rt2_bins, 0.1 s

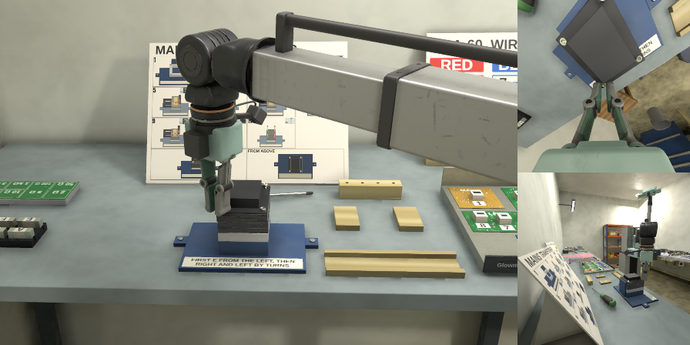R 680 -485 104, 0 0 -100, -80 60 0, 8. Base. Camera 566 285 505, 6 -91 -41, -100 -6 -2

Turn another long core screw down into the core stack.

0 129 126 128 128 128 82 255 128 128 128
